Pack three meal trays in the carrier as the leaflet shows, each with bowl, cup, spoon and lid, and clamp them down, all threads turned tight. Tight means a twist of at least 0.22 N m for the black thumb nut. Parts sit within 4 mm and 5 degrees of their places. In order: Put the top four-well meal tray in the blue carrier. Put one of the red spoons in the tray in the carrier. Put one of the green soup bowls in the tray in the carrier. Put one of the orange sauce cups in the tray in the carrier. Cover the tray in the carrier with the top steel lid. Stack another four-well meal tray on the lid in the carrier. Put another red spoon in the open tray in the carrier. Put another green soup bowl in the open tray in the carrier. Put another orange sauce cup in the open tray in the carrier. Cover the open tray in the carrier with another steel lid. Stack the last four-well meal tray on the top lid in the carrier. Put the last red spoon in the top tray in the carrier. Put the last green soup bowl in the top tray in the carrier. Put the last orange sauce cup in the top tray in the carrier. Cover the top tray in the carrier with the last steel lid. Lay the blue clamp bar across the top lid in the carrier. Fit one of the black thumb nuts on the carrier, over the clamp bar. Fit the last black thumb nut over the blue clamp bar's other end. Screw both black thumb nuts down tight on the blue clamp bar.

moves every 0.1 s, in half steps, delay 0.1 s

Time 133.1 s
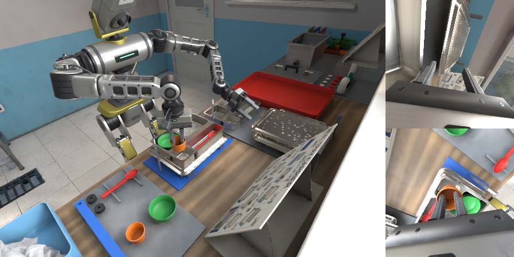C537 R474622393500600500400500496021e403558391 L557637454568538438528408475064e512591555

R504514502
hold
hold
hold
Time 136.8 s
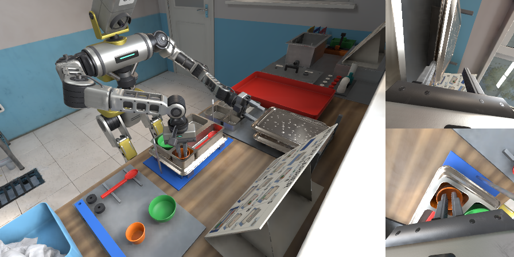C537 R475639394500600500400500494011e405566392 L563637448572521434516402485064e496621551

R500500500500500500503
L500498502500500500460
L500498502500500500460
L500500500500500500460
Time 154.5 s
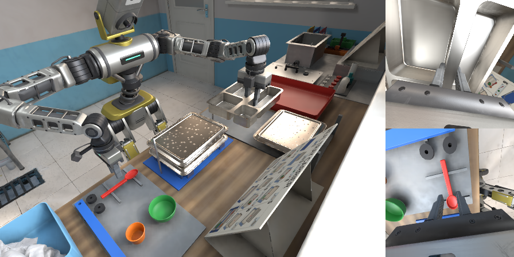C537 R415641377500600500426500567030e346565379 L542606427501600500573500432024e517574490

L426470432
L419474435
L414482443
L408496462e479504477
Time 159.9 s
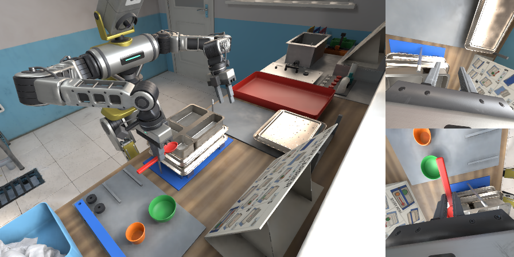C537 R465612370499600500426499568013e394552377 L527612446528593475568462438044e526576529

R585472561 L571494579482500482500
R578482572 L568496581482500482500
R572492582e570486539 L566496583484500482500
R563500591e562492538 L561496576486500484500
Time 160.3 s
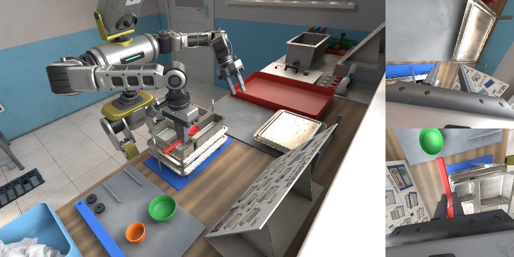C537 R481608383499600500426500568013e407550383 L540611462539585464563447443044e523576549

R554506596e556498537 L552496565488500486500
R548514597 L536498547491500489500
R546516597 L521498529495500493500
R539524588 L508500513
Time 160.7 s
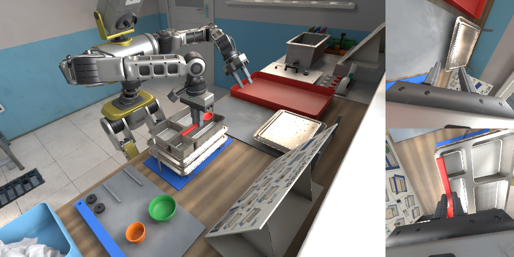C537 R494610406500600500426500568013e423550394 L550610475547577457557436448044e514572569

R531532572
R519534545
R508528519
R501516504
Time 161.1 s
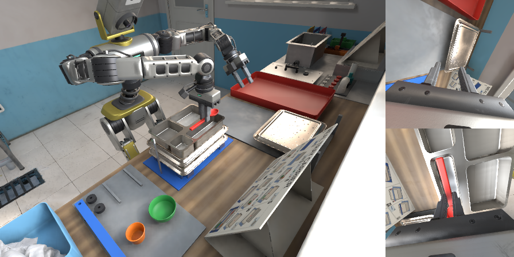C537 R498616417500600500426500568013e429553399 L550610475547577457557436448044e513572570

hold
hold
hold
R500510500
R500520500
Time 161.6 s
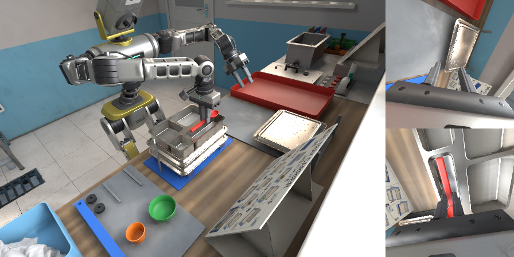C537 R498617417500600500426500568013e429553399 L550610475547577457557436448044e513572570

R502532500
R502540500500502500500
R500542500
R500540500
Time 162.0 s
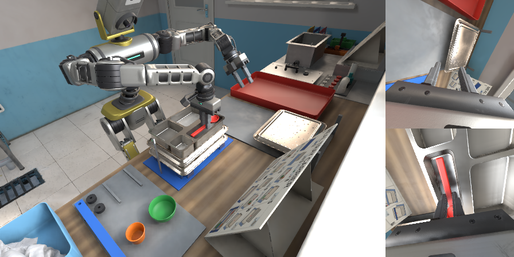C537 R499626417500600500427500568013e430558399 L550610475547577457557436448044e513572570

R500530500
R500522500
R500512500
R500506500
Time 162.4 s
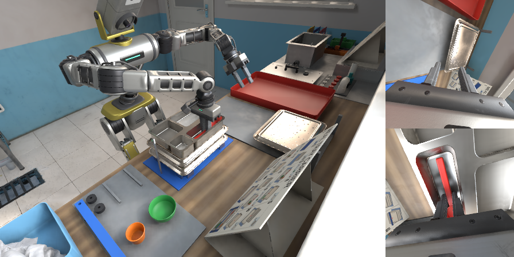C537 R499631417500600500427500568013e431561399 L550610475547577457557436448044e513572570

hold
R500500500500500500510
R500500500500500500506
hold
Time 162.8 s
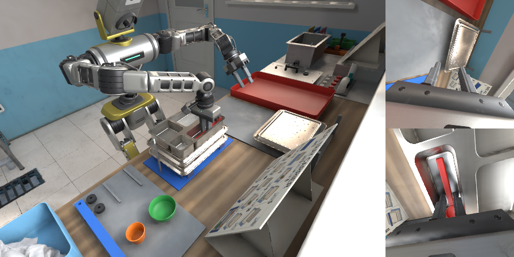C537 R499631417500600500427500568023e431561399 L550610475547577457557436448044e513572570

hold
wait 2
R500488500 L504498500497500496506
R500472500 L510502499493500493500
R500454500 L518522500489500489500
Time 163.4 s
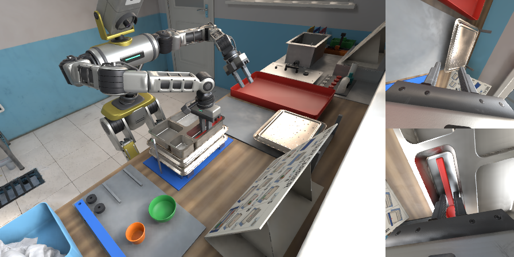C537 R499630417500600500427500568019e431559399 L551610475549575456555434449050e513572571

R499444496500498500500 L524542499484500482500
R490444483500494500500 L531554498479500477500
R478450463500488500500 L531558494477500475500
R466462437500478500500 L532558490477500475500
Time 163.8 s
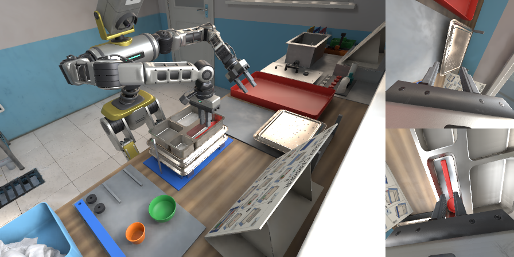C537 R497618415500600500425500566019e427554396 L557619475558562447546421458050e511574573

R454476416500472500525e445486455 L532554486477500475500
R448486405500470500500e439490454 L534552484477500475500
R446494404500470500500 L534548484477500473500
R446502404500470502500 L534548488477500473500
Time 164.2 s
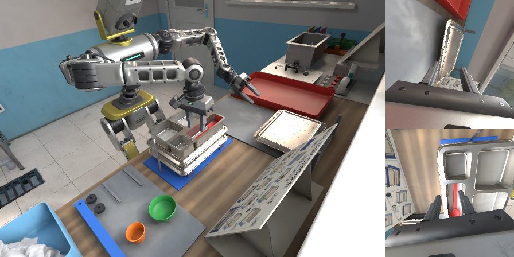C537 R487613396500600500413500549044e414552386 L564632472568540438530408473050e513581569

R448510405500470502500 L535546492477500475500e508550469
R447522407500472500500 L540542489479500477500
R447532407500472500500 L540532483482500482500
R449540409500472500500 L530520484489500489500
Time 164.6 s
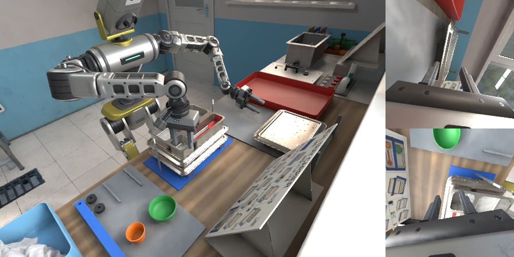C537 R475616376500600500404500529044e402556379 L572642469573517434513402488050e514593561

R451544411500472500500 L522508487
R452550415500472500500 L511502491
R456556420500472500500
R462560431498476500500
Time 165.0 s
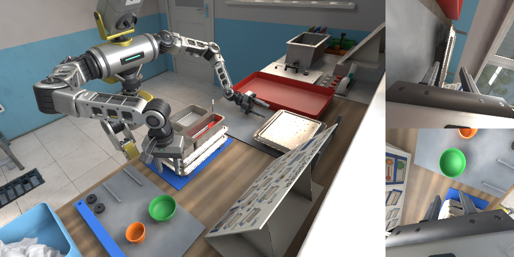C537 R464627357500600501400500508044e395563376 L576644467573513433509401491050e515596559

R471560446498482500500
R484548470500490500500
R494534487500496500500
R498516498
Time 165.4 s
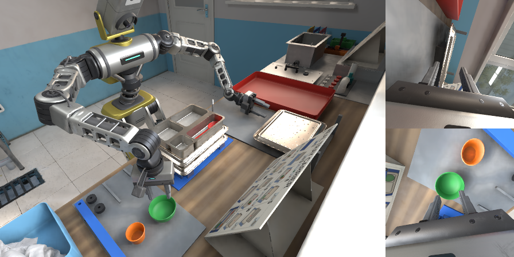C537 R459638347500600501400500497044e394569375 L576644467573513433509401491050e515596559

hold
hold
hold
R502510500500500502500
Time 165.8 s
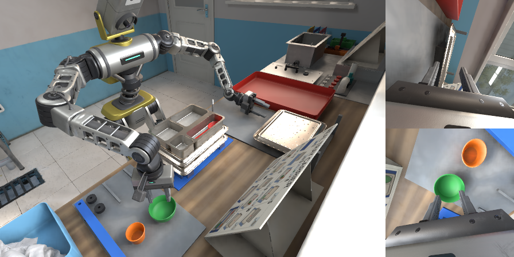C537 R459639347500600500400500496044e394569375 L576644467573513433509401491050e515596559

R500520500
R500532500e506510503
R500538498e510512503
R502540500 L500500500
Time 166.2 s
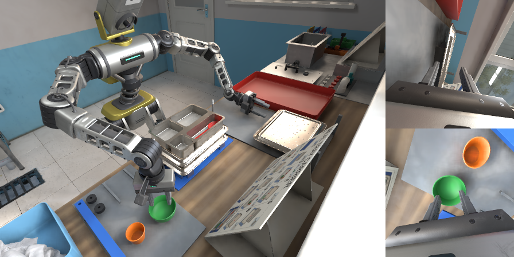C537 R459646347500600500400500496044e396572376 L576643467573513433509401491050e515595559

R500538500
R500530500
R500520500
R500512500
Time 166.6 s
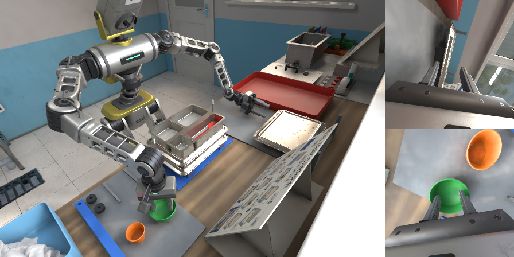C537 R459652347500600500400500496044e397575377 L576644467573513433509401491050e514595559

hold
hold
R500500500498500500513
hold
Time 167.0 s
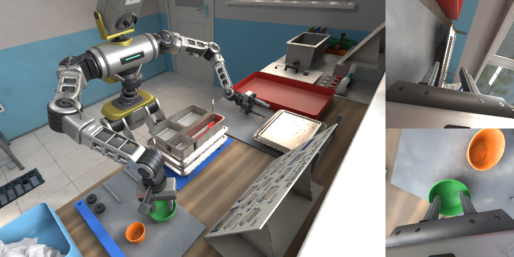C537 R459653347500600500400500496044e397575377 L576644467573513433509401491050e514595559

hold
hold
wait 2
R502488500
R502474502
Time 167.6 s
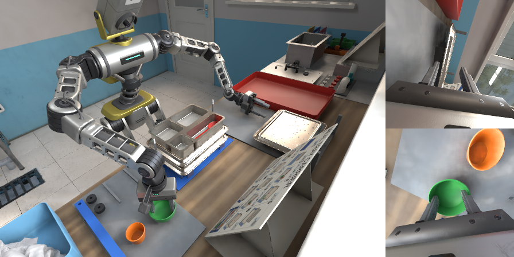C537 R459652347500600499400500496054e397575376 L576644467573513433509401491050e514595559

R499456506
R499438512
R501422526
R503414543
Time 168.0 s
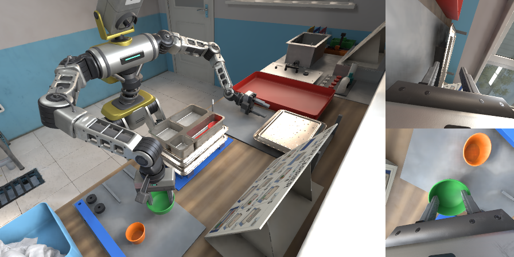C537 R459640350500600499400500496054e393568375 L576644467573513433509401491050e515595559

R501414553
R501416559
R500418563
R502422565e493456505
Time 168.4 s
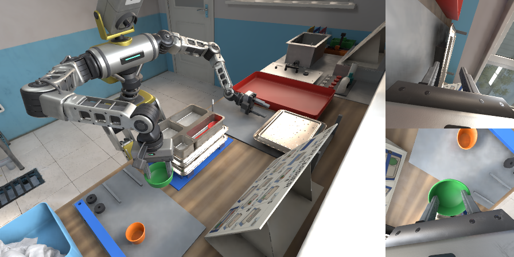C537 R459621362500600499400500496054e389558375 L576644467573513433509401491050e515595559

R501426569e495456507
R501430575e499462508
R502438581e501468508
R503450587e507468511
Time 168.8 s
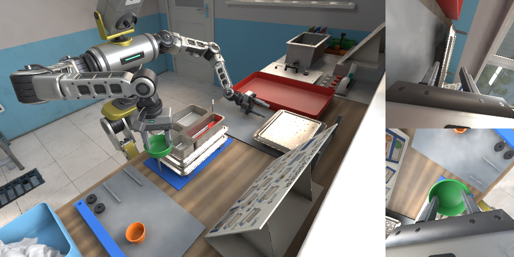C537 R460607376500600499400500496054e388551376 L576644467573513433509401491050e515595559

R502468595
R502484599
R502502599
R502518597
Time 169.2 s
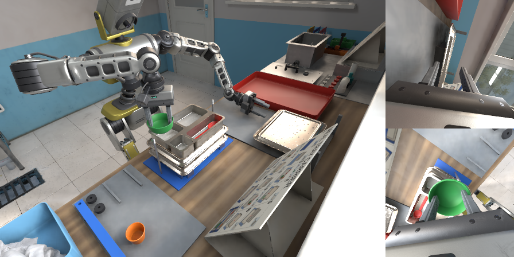C537 R460602400500600499400500496054e391545379 L576643467573513433509401491050e515596559

R500534581
R501544559
R500540532
R500528512
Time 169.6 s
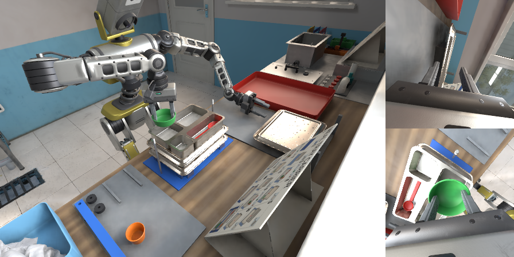C537 R460609413500600499400500496054e396546380 L576644467573513433509401491050e515596559

R500514504
R500504500
hold
hold
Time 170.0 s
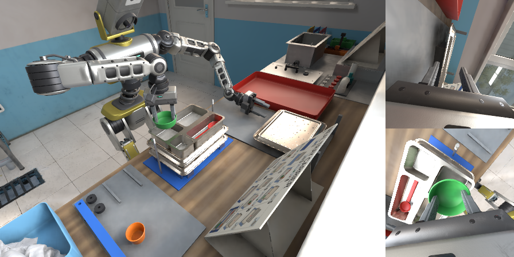C537 R460612414500600499400500496054e397548380 L576644467573513433509401491050e515596559

R498510500502498500500e500498500
R498522500
R498534500500496500500
R496542500
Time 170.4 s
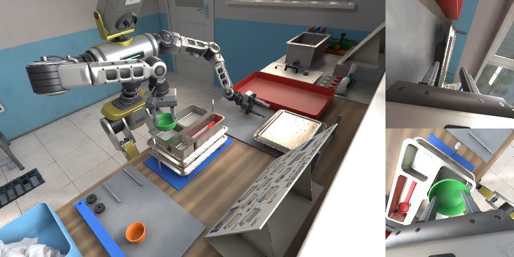C537 R460615413500600500400500495054e397548380 L576643467573513433509401491050e515595559

R498544500
R498540500
R500532500
R500522500
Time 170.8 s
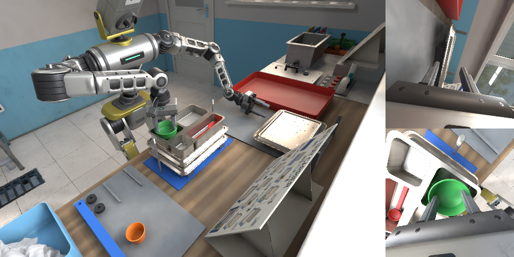C537 R459625413499600500400499494054e399553379 L576644467573513433509401491050e515595559

R500512500
R500506500
hold
hold
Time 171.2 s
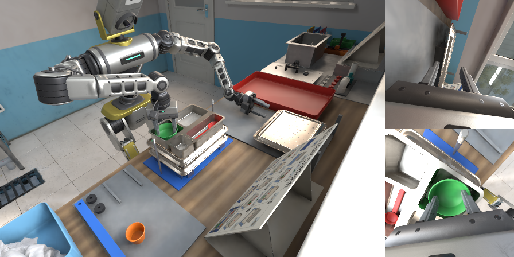C537 R460627413500600500400499494054e399554379 L576644467573513433509401491050e515595559

R500500500502500500490
hold
R500500500500500500500
hold
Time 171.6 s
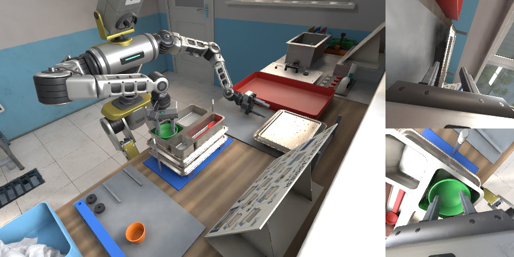C537 R460627413499600501400499494044e399555378 L576644467573513433509401491050e515595559

hold
hold
R500488500
R500474500
R500458498
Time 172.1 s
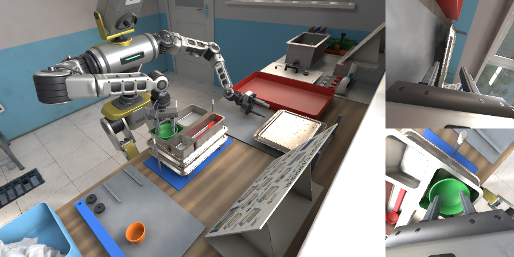C537 R460624413499600500400500494044e399553379 L576644467573513433509401491050e515595559

R499446494
R496442471
R489446446
R481456423e451486492
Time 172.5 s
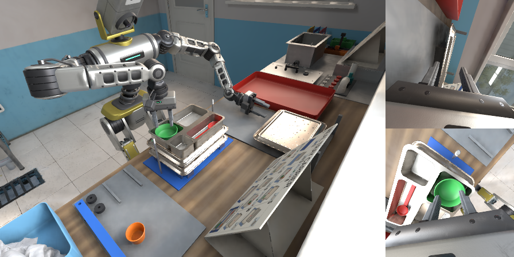C537 R459613409500600500400500494044e396550379 L576644467573513433509401491050e515595559

R480464407500500500468e449492492
R479474399500502500500e451502492
R479484399e459508493
R479496399e465510494
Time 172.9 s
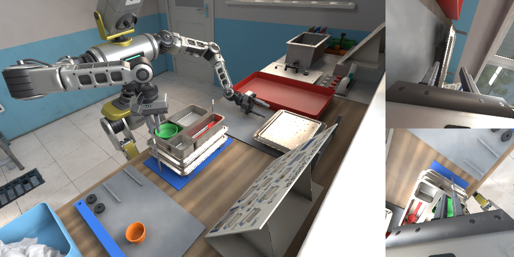C537 R454606389500600501400500495012e384548377 L576644467573513433509401491050e515595559

R479510397
R477524398
R478534401
R480542405
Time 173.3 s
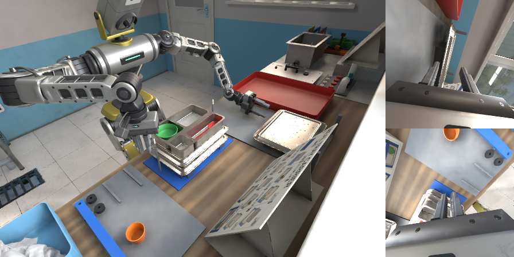C537 R449609367500600501400500495012e378552375 L576643467573513433509401491050e515595559

R479548409498502500500
R481554411
R483558413
R482562417
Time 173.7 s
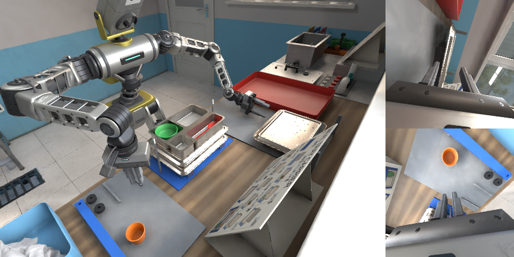C537 R444622344499600501400499495012e379560374 L576644467573513433509401491050e515595559

R484564421
R486564434
R490562450
R496548471
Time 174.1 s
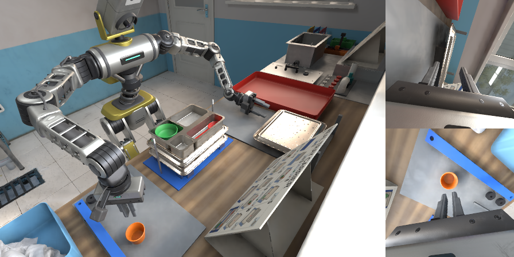C537 R441634331499600501400499495012e384566373 L576644467573513433509401491050e515595559

R500532488
R500514496
hold
hold
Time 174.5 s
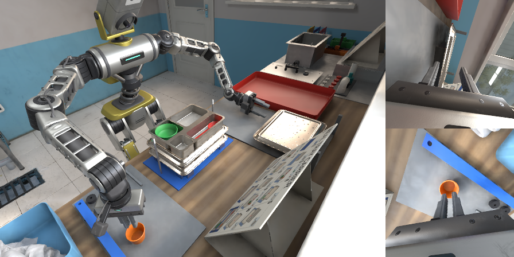C537 R441640328500600500400500495012e387571374 L576644467573513433509401491050e515595559

hold
R500510500500502500500
R502520502
R502530502
R500534500
R500536500500500498500
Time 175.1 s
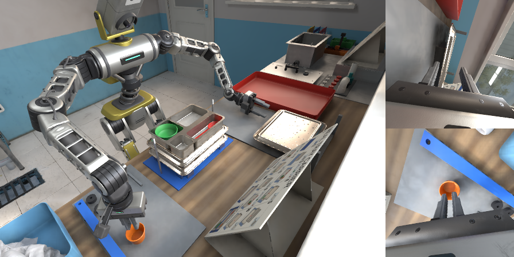C537 R441644328500600500400500496012e388573374 L576644467573513433509401491050e515595559

R502534500
R500526500
R500518500
R500512500
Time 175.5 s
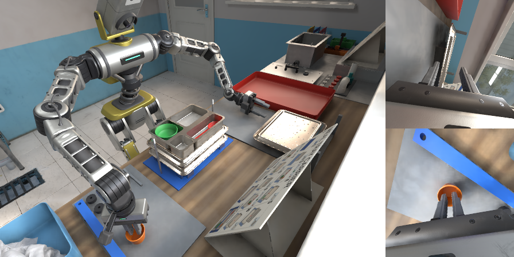C537 R441651328500600500400500496012e389576375 L576644467573513433509401491050e515595559

R500506500
hold
R500500500500500500512
hold
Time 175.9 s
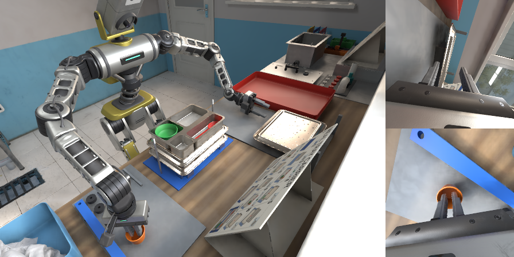C537 R441653328500600500400500496012e390577375 L576644467573513433509401491050e515595559

hold
hold
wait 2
R500488500
R502472502
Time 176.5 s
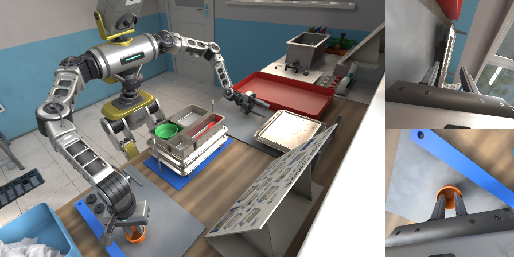C537 R441653328500600501400500496021e390577375 L576644467573513433509401491050e515595559

R505450511e487466494
R511436524e483452494
R525430545e480452498
R536432569e484458498
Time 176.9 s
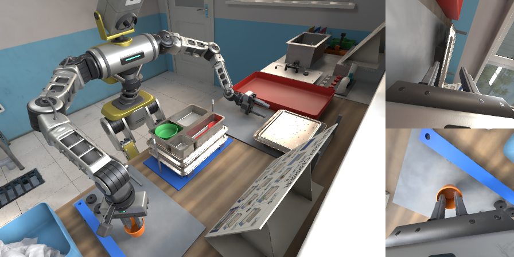C537 R442643330500600500400500496021e387571374 L576644467573513433509401491050e515595559

R540438580
R542440582
R544444582
R544444584
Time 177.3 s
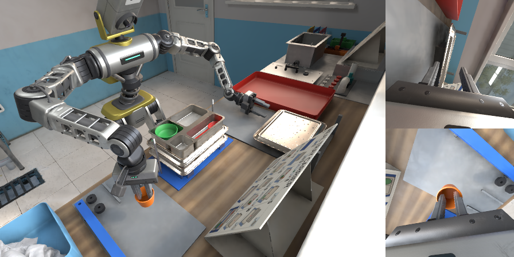C537 R452627349500600500400500496021e385561374 L576644467573513433509401491050e515595559

R544444584
R544446584
R546452586
R547458591
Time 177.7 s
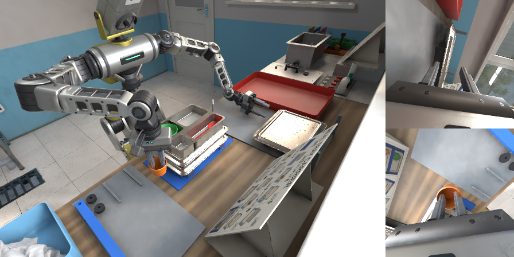C537 R461615367500600500400500496021e391555376 L576644467573513433509401491050e515595559

R549464591e548470520
R547470589
R541486578
R533502561
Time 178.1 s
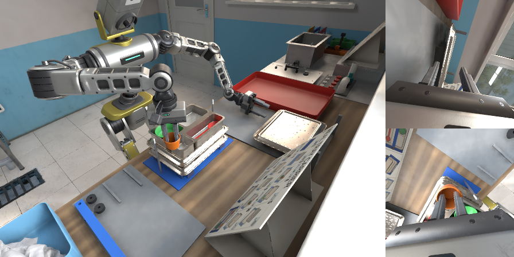C537 R471609385500600500400500496021e399550380 L576644467573513433509401491050e515595559

R520518537
R508522517500500500500
R501516504
hold
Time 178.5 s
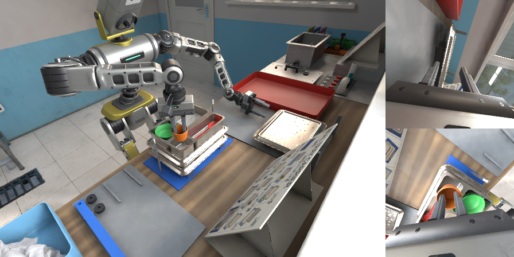C537 R475611394500600500400500496021e404550382 L576644467573513433509401491050e515595559

hold
hold
R498510500 L505500495
R498522500500498500500 L511502489
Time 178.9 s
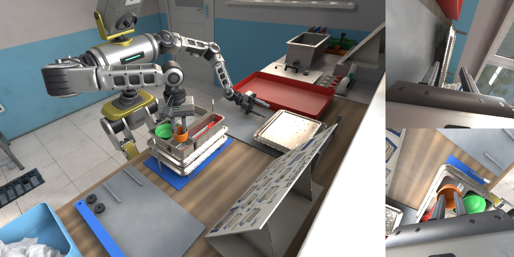C537 R475612394500600500400500496021e404551382 L576644467573513433509401491050e515595559

R496534500500496500500 L518502484
R496542500 L521504480500502500500
R498544500 L521502478
R500540500 L521502480
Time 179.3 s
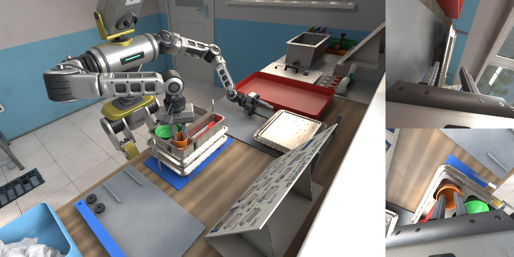C537 R475621394500600500400500495021e404555380 L581644462573513433509401491050e516598554

R500530500 L516502486
R500522500 L511502489
R500514500 L507502493
L502500496
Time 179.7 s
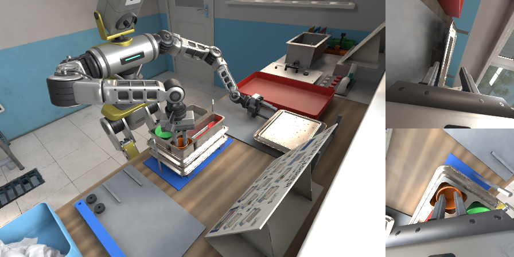C537 R475626394500600500400500495021e405558380 L583645460573513433509401491050e516599552

R500502500
L502500500500500500460
L502500500500500500460
L500500500500500500460
L498500500500500500479
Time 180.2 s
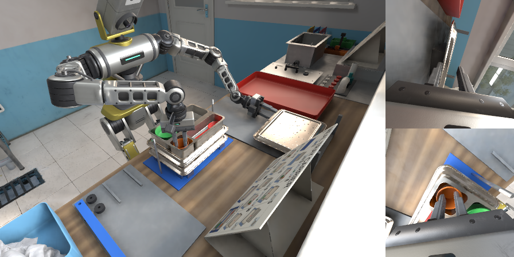C537 R475626394500600500400500495021e405558380 L584645460573513433509401491010e516599551

L500500500
hold
L500502500500500500500
hold
